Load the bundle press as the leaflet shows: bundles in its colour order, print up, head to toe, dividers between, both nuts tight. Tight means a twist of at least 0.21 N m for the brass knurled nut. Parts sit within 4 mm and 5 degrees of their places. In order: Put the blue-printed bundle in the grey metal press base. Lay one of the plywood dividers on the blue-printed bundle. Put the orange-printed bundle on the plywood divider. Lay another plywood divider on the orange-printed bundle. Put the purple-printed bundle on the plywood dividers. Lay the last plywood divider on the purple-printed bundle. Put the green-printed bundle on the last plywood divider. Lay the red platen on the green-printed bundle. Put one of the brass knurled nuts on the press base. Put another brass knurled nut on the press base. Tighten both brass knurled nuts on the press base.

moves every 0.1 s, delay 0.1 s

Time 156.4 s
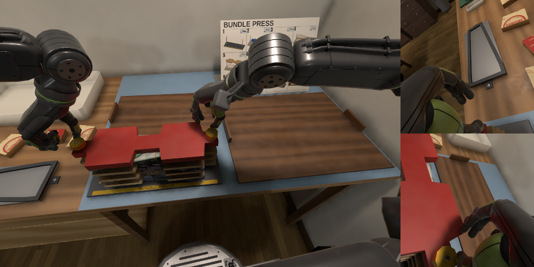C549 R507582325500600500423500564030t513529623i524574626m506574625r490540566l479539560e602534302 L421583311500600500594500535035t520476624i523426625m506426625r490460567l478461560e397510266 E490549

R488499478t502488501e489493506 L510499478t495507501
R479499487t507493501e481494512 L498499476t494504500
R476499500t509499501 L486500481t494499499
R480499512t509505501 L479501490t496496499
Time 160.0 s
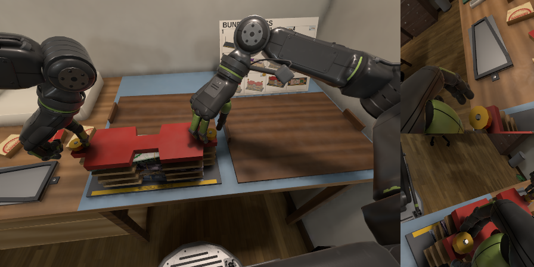C549 R508583319500600500424500435040t515519625i524574626m506574625r490540566l479539560e593547311 L424583305500600500594500535047t518488625i523426625m506426625r490460567l478461560e397509266 E490549

L477500498t496492500
L478499509t500491500
L487499517t504491500
L498499522t507494500
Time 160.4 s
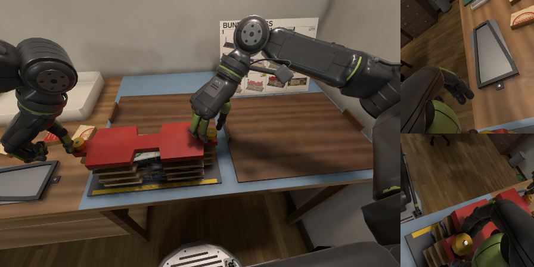C549 R508583320500600500424500435040t515519625i524574626m506574625r490540566l479539560e593547311 L416583305500600500594500534039t508480624i523426625m506426625r490460567l478461560e392511262 E490549

L511499523t507499500
L521499520t507505501e520496520
L524499504t505508501e516494513
R501499498 L521499486t501507501e508495503
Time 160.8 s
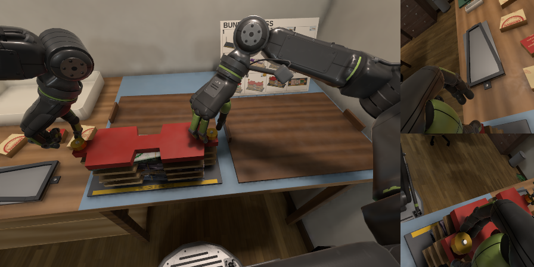C549 R508583319500600500424500435040t515519625i524574626m506574625r490540566l479539560e593547311 L422584313500600500594500535036t517477624i523426625m506426625r490460567l478461560e399510269 E490549

L515499485t499504500
L509499494t497502500
L505499500500496499500
L502499501500491499500
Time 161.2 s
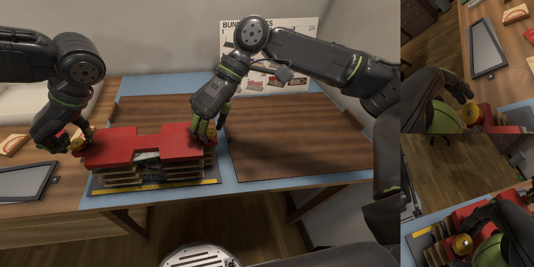C549 R508583319500600500424500435040t515519625i524574626m506574625r490540566l479539560e593547311 L427583310500600500593500537040t516481624i523426625m506426625r490460567l478461560e401509270 E490549

L500499500500489500500
L500499499500489500500
L500499498500493500500
L500499499500497500500
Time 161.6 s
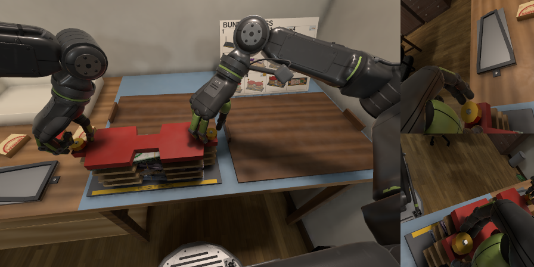C549 R508583319500600500424500435040t515519625i524574626m506574625r490540566l479539560e593547311 L427583310500600500587500549040t515481624i523426625m506426625r490460567l478461560e401509271 E490549

hold
L500499499
Rt500504500i500495500m500497500 Lt500496500i500503500m500504500
R500499497t500505500i500494500m500495500 Lt500495500i500505500m500505500
R499499496t500505500i500493500m500495500 L499500499m500505500
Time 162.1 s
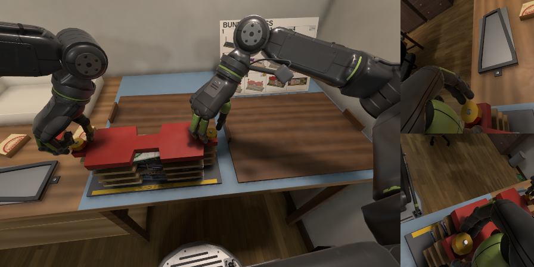C549 R508583319500600500424500435039t515520625i524573626m506574625r490540566l479539560e593547311 L427583310500600500586500551039t515481624i523427625m506426625r490460567l478461560e401509271 E490549

R499499496t500505500i500493500m500495500 Lt500496500i500505500m500505500
Rt500505500i500493500m500495500 Lt500496500i500505500m500505500
Rt500500499i500493500m500495500 Lt500501500i500505500m500505500
R500499499i499498499m500495500 L500499499i500505500m500505500
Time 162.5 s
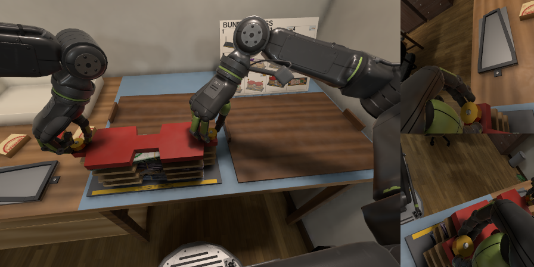C549 R508583318500600500424500435027t515524625i524565626m506567625r490540566l479539560e593547311 L427583310500600500586500551028t515476624i523433625m506433625r490460567l478461560e401509271 E490549

Ri499499499m500495500 Lt500497499i500501499m500502499
Rt501506499i499494498m500499499 Lt501482496i499506498m500506497r500500498l501500498
Rt502518496i499488497m500495497r500501498l500500498 Lt502471491i498511496m500511495r500500497l501500497
Rt502526493i498484495m500491495r500500497 Lt503467488i498514495m499514494
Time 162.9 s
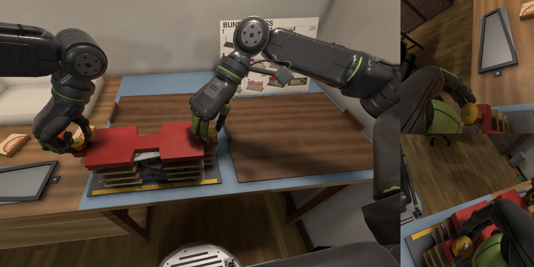C549 R508583318500600500424500435026t515523624i524564626m506564625r490540566l479539560e593547311 L427583310500600500586500550024t515475624i523436625m506436625r490460566l479461559e401509271 E490549

Rl501500497 Lr500500497l501500497
R500499499500501500500i497485495m499490496r500500497 L500499499500501500500i498515495m499515493r500500497
R500499499500509500500r500500497l501500498e506494496 L500499499500509500500l501500498
R500499499500520500500l500500498 L500499499500520500500r500500497l500500498
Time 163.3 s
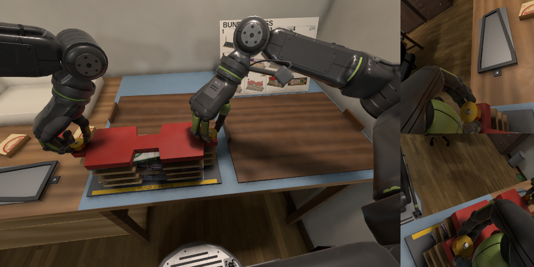C549 R508583318500600500423500436023t515525624i525563626m507564625r490540563l479539557e593547311 L427584310500600500587500550023t515473624i523436625m506436625r490460562l479461556e401509271 E490549

R501499499500534500500t503525493i497485495r500500497l500500498 L500499499501534500500
R500499500500546500500t504523493l500500498 L499499499501546500500t502475492i499513496m500512495r500500497l500500498e485497481
R500499500500548500500t505524492r500501497l500501498e524482480 L499498499500548501500t502477493i499512497m500511496r500499497l500499498
R500499499500544500500t505527491i497483494m500488495l500501498 L500498499500544501500t502474491i498514496m500512495
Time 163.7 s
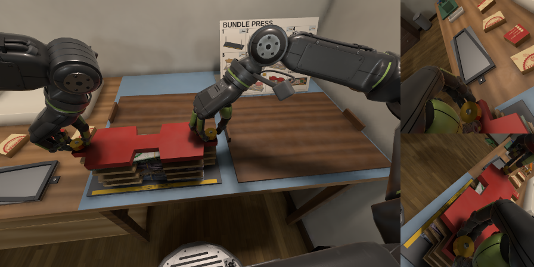C549 R508583318501600500402501478023t513525624i525563626m506564625r490540559l479540554e602544305 L427584310501600500600499504022t515473624i523435625m506436625r490460559l479461554e397509266 E490549

R500499499500542500500t506531488i496481493m500485493l500501498 L500499500500542501500t502469489i498516495m500514494l500499499
R500499499500542500500t506531488r499501499 L500499500501541500500t501474491i498514495m500512495r500499499l500499499
R500499498500542500500r499501499l500501499e494481500 L500498499501541500500t501477493i498511496m500510496l500499499e471517465
R500499498500543500500l500501499 L500499499500542500500t501478493r499499499e468529463
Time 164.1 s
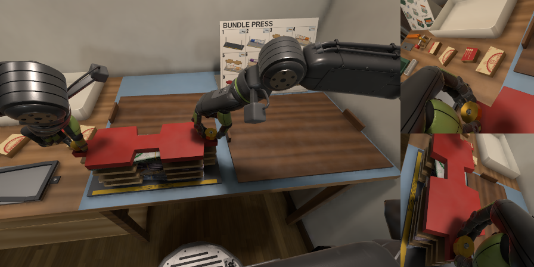C549 R508583319500600500409500542022t513526624i524562626m507564625r490541557l479541552e606537301 L427584310500600500582500442022t516474624i524436625m506436625r490459557l478460552e386513255 E490549

R501499498500544500500e475478512 L500499499500544501500r499499499l500499499
R501499498499545499500r500502499 L499498499501545501500
R501499498499546499500e457476518 L499498499501545501500t501475492i499512496m499511495r500498499
R501499498500546499500 L500499499500545500500t501472490i499515495m499513494
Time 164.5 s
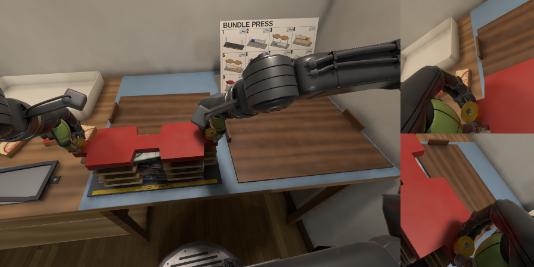C549 R508583319500600500454500589022t513527624i524562626m507565625r490542556l478542551e597528305 L427584310500600500529500404023t516474624i523435625m506436625r490458556l478458551e374526238 E490549

R501499498500545499500 L500499499500544500500t500469489i498516495m499514494
R501499497499543499500e453484511 L500498499501543500500
R501499497499542499500e454476503 L500498499500542500500
R501499497499542499500t508530489m498483492e455467494 L500498499500542500500i498518494e498512506
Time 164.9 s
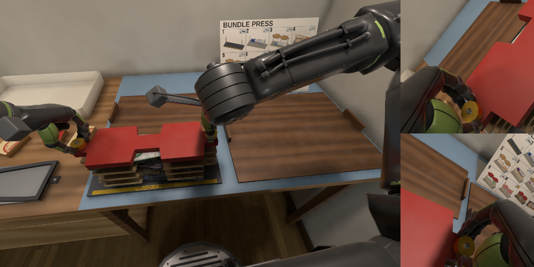C549 R508583319499600501518499598022t513527624i524562626m507565625r490543556l478542551e578520311 L427584310500600500464500407022t517473624i523435625m505437625r490457556l478458551e370536228 E490549

R501499497499543499500e458467489 L500498499500542500500
R500499496498546499500e458468485 L500499498500545500500e501511523
R500498496498551500500e462480489 L500499498500550501500
R499498496499550500500e472495497 L500499498499550500500t498472489i497519493
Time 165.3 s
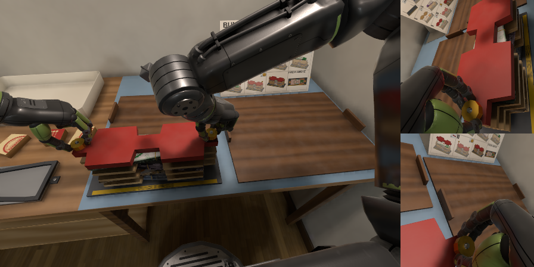C549 R508583319500600501580499560022t515527624i524562626m505565625r490543556l478542551e556505306 L427584310500600501411500455021t517471624i524433626m505437625r490457556l478458551e370541237 E490549

R499499496498545500500e478497497 L501499498499545500500
R499498496498537500500e474481483 L500498498499538500500
R498498496499522500500e480481483 L500498497499522500500
Re491492492 L500498497499508501500
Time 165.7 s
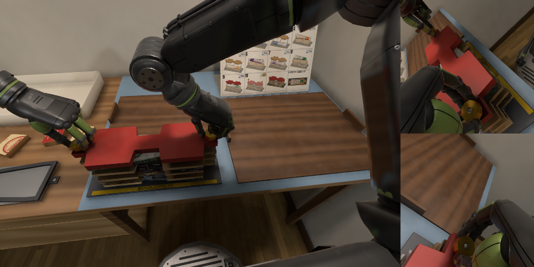C549 R508583319501600501600499503021t515527624i524562626m505565625r490543556l478542551e546500300 L427584310501600501401501514021t517471624i523433626m505436625r490457556l478458551e373539248 E490549

hold
hold
R496498496t503521493i498486495m500488495 L499499497t498480494i499514496m501510496
R495499496499498501500t501506499i499496499m500496499 L498499496499498500500t499494499i500504499m500503499
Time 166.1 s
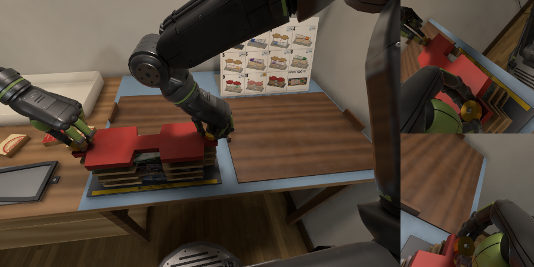C549 R508583319501600501600499501021t515527624i524562626m505565625r490543556l478542551e546499300 L427584310500600501401500517021t516471624i523433626m505436625r490457556l478458551e374539249 E490549

R495499496499488501500t500499500i500501500m500501500 L498499496499488500500t500501500i500499500m500499500
R496499496499476501500t500496500i499503500m500503500 L498499497498476500500t500503500i499497500m499497500
R497499497499463500500t500494500i499505500m500504500 L499500497498463500500t501506500i499495500m500495500
R498499498499453500500t499490500i499510498m500509499r500500503l500499501 L500500498499453500500t500509500i500492500m501492499r500501502l500501501
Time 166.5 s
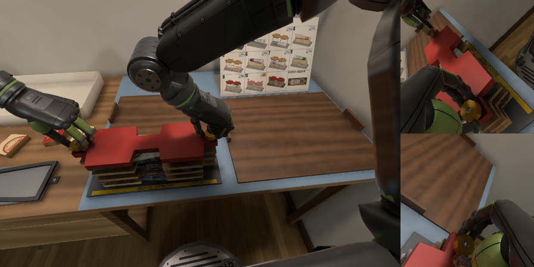C549 R508583318500600501598499519027t516526624i524567627m506568625r490543556l478542551e547498300 L427584310500600501400500498026t515473624i524431626m504432626r490457556l478458551e372540244 E490549

R499500498499451500500t500494500i499509498m501510499r500499504l501498505 L501499499500451499500t500507500i500493499m502494498r500502506l501502505
R500500499500452500500t500497500m501508499r500498507l500498504e535506505 L502499499500453499500t499504500i500495499m502496498r500502504l500502504
R502499499500455500500t500501500i500501500m501501500r500499504l500500504 L503499499499455499500i500500499m501499499r500502506l501502506
R503499500500456501500i500497501m500496501r500500503l500499504 L503499500500456499500i500503500m500501500r500501505
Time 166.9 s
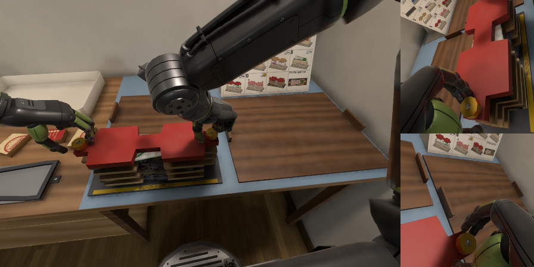C549 R507583319501600500562500578045t515518624i523577625m506578624r490542560l478540555e559498301 L427584310500600500425500434042t515481624i523422625m506424625r490459560l478460554e369543231 E490549

R501499500501457501500r500500502l501499504 L502498500500456499500m500502501l501500504e500494497
R501499499501457500500r500500502 L501499499500456499500l500500502
R501499499500457500500e547516495 L501499500500456500500r500500502
R501500499500455501500r500499501 L502499500500454500500r500500501
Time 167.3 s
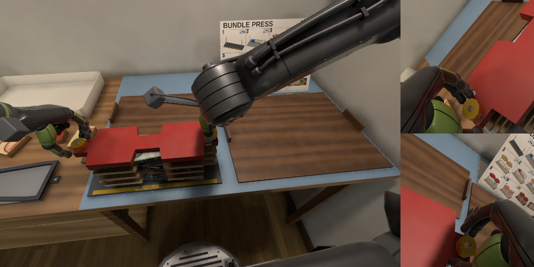C549 R507583319501600500493500600040t515519624i523574626m506575625r490542564l479539559e582505300 L427584310500600500489500401041t515481624i523425625m506425625r490460565l479461559e370539232 E490549

R501500500500453501500r500499501e549526490 L502499500500452500500e513476540
R502500501500458501500 L502499500500458500500
R501498501501467501500r500499501 L501499500499467500500
R500498500501480501500 L500499500499479500500
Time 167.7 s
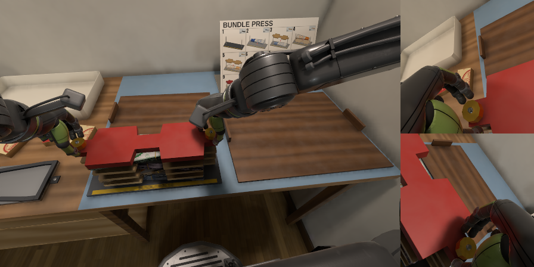C549 R507583318500600500439500579040t515519624i523574626m506575625r490541565l479539559e596512297 L427583310500600501546501411041t515481624i523425625m506425625r490460566l478461559e373532244 E490549

hold
R500499499
L500500498
hold
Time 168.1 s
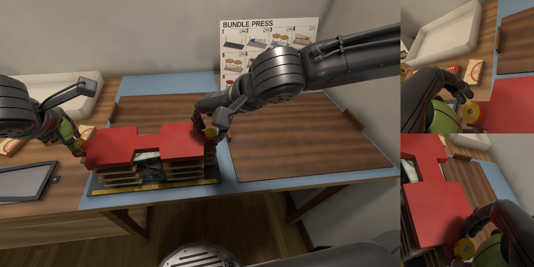C549 R507583318500600500426499567040t515519624i523574626m506575625r490540566l479539559e601516296 L427583310500600501561500421041t515481624i523425625m506425625r490460566l478461559e376530250 E490549

hold
hold
R501500499 L501499499
hold
R501499499
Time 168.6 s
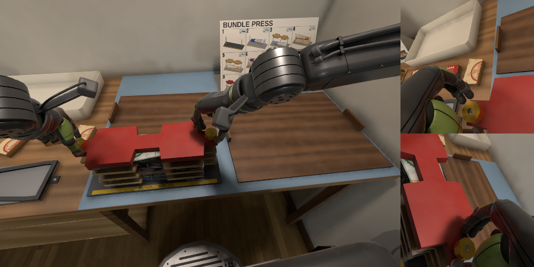C549 R507583318500600500426500567040t515519624i523574626m506575625r490540566l479539559e601516296 L427584310500600500561500421041t515481624i523425625m506425625r490460566l478461559e376530250 E490549

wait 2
R501499500t500504501i501494500m500495500 L501499500t500495500i500504500m500505500
R503499500 L502499501
R504499501t500504501i500493500m500495500 Li500504500m500505500
Rt500505500i500493500m500495500 Lt500496500i500504500m500505500
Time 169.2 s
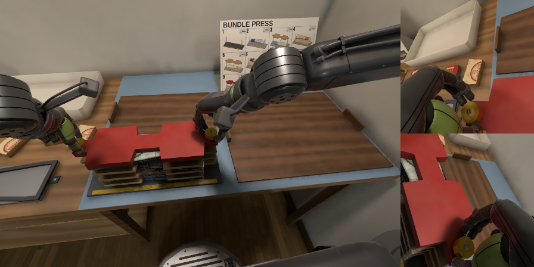C549 R508583319500600500426500567032t515522625i524569626m506570625r490540566l479539559e601516296 L427584310500600500561500421033t515477624i523429625m506430625r490460566l478461559e376530250 E490549

Rt500506500i500493500m500495500 L501499499t500496500i500504500m500505500
Rt500503500m500495500 Lt500496500i500504500m500505500
Rt500501499i499499499m500494500 Lt500501500i500504500m500505500
Rt500507498i499494498m500498499 Li500504500m500500499
Rt501520494i498488496m500493496r500501498l500501498 Lt500496499i500501500m500502499
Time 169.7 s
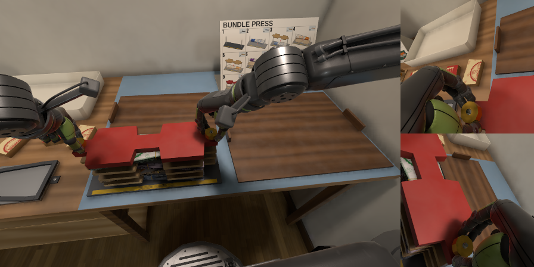C549 R508583319500600500426499567026t515524625i524565626m506565626r490540566l479539559e602516295 L427584310500600500561500421026t515476625i523434625m506435626r490460566l478461559e377529251 E490549

Rt502528492i498485496m499490495r500500497l501500497 L501499499t501482496i499505499m500507497r500500498l501499499
Rt502527492r500500497l501500497 Lt502474493i499510497m499512496r500500497l501499497
Rr500500497l501501497 Lt502477493
R501499499500501500500i498485495m500489495r500500497l501500498 L500499500500502500500t502477493i499512496m499513495r500500497
R501499500500506500500r500500497l500500498e495493500 L500499500500506500500m500512495r500500497l500500498
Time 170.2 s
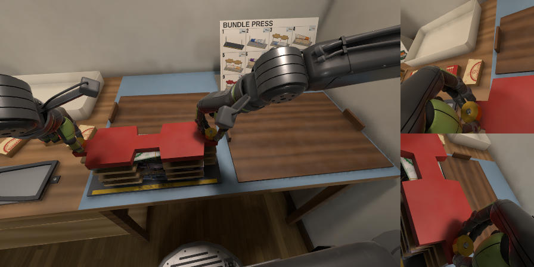C549 R508583319500600500426500567023t515527625i524564626m505565625r490540562l479540556e602516296 L427584310500600500561500421022t515473624i524435625m505436625r490460563l479460557e376530250 E490549

R500499500500510499500i497485495r500500497l500500498 L501499500500509500500t503476492i498512496m500512495l500500498
R500499499500511499500t503527491m500488495l500500498 L501499500500511500500t502475492r500500497l500500498
R501499499500510500500r500501497l500501498 L501499500500510500500t502472490i498513495m500513494l500499498
R501499500500507500500t506530489i497484494m499486494 L501499500500507500500t501469488i498515495m500514494r500499497l500499498
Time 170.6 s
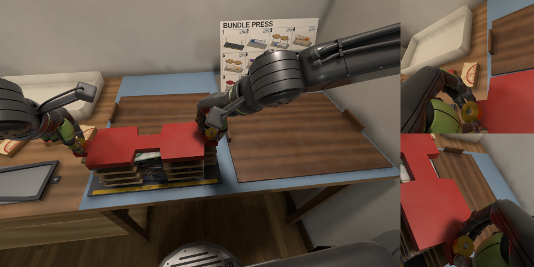C549 R508584319500600500435500576022t513527624i524563626m506565625r490540559l479540553e599514296 L427584310500600500551500414022t517473624i523435625m505437625r490460560l479460555e375531248 E490549

R502499500500505500500t508533487i497483493m499484493l500501499 L502498500501505500500t500468488i498516495l500499498
R502499500500504500500r500501499l500501499 L502498500501504500500r500499498l500499498
R502499500500504500500 L501499500500504500500t499468488
R502499500500504500500t509533487r499501499l500501499 L501499500500504500500
